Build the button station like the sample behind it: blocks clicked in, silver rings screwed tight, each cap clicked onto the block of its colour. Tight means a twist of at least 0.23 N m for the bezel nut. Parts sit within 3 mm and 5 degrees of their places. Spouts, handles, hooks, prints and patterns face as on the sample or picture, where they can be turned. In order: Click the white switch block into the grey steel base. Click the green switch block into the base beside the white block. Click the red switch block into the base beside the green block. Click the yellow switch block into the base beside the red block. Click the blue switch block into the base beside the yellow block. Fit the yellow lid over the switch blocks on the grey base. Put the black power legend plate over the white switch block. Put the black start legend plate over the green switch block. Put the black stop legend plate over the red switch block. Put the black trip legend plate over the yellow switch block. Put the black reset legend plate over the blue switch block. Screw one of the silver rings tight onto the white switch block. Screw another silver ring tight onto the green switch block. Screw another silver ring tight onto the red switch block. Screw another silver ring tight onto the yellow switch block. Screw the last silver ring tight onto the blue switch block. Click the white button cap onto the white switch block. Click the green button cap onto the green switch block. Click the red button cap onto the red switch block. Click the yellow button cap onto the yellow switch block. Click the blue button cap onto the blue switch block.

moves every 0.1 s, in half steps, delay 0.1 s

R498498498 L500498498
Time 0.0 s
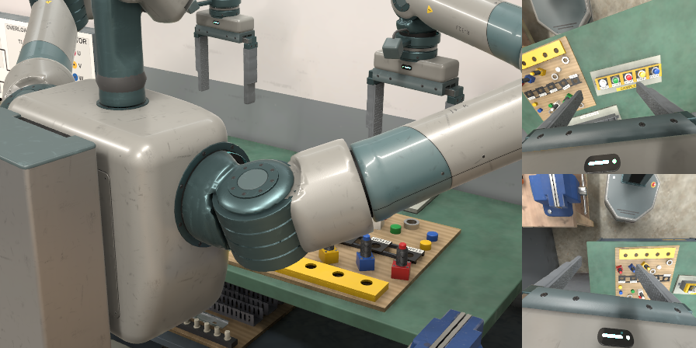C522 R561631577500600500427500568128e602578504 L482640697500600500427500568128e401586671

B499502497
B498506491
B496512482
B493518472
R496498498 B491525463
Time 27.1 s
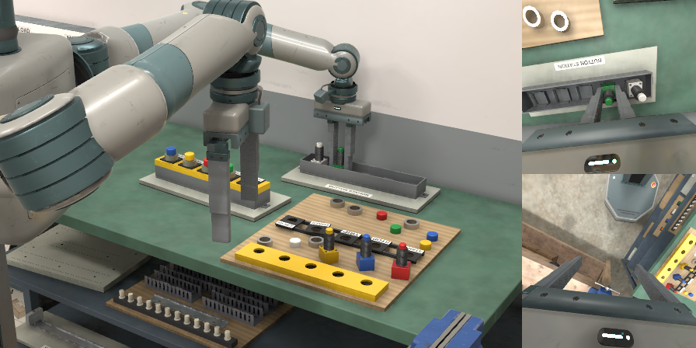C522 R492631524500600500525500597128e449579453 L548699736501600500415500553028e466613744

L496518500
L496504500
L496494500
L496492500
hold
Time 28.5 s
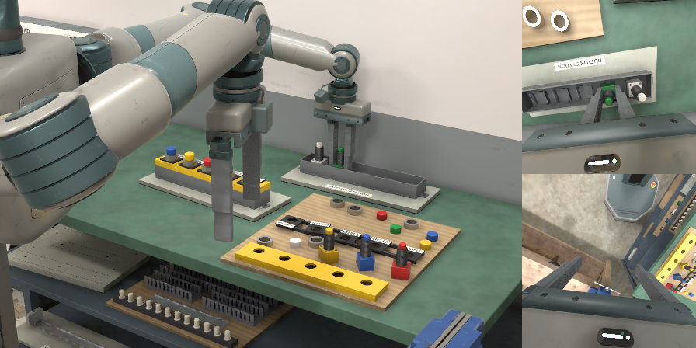C522 R493631524500600500525500597128e449578453 L548699736501600500415500553028e464614745

hold
hold
hold
L498490498
L498472498
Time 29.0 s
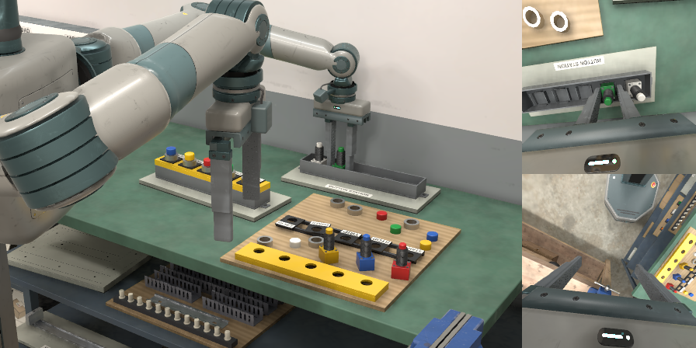C522 R493631524500600500525500597128e449579453 L548699737500600500415500553038e464614745

L498444498
L496414500
L499394486500504500500
L504394454500512500500
L512408419500524502506
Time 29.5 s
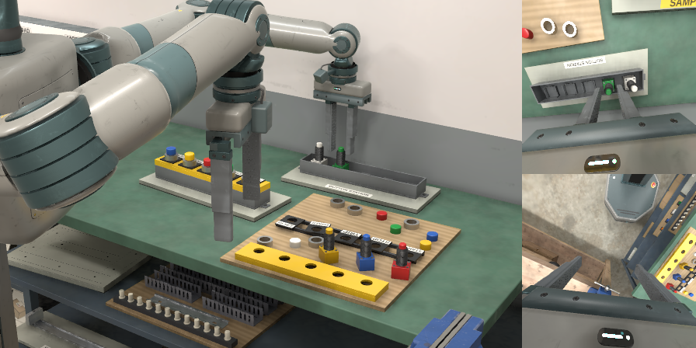C522 R493631524500600500525500597128e449579453 L548683735501600500416501555038e463611745

L516434389500532502500
L518460371500538502500
L519478361500540500500e557482465
L517488359500542500500
L517492357500542500500
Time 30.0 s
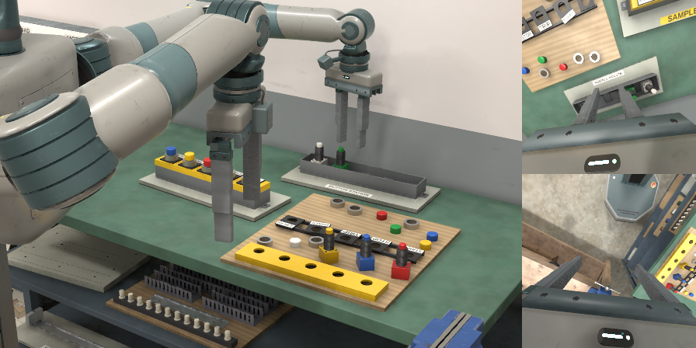C522 R493631524500600500525500597128e449579453 L552675712500600500431500573044e470609741

L517494357500542500500
L520496355498542500500
L519498357498542500500
L519498357498542500500e577488433
L519498357500542500500e577488427
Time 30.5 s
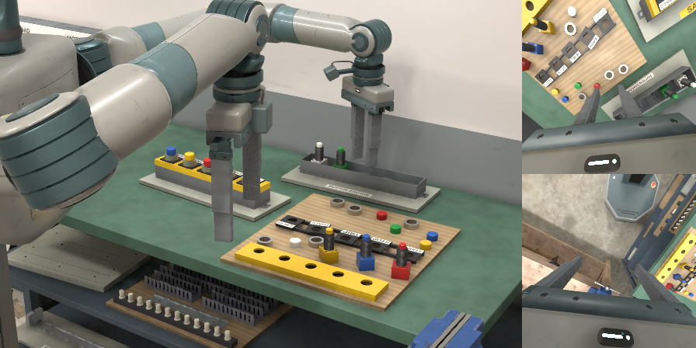C522 R493631524500600500525500597128e449579453 L557674680500600500459500591044e487606729

L519496357500542500500e578484419
L517498357500542500500
L519498357498542500500
L519498357498542500500
L519500357498542500500
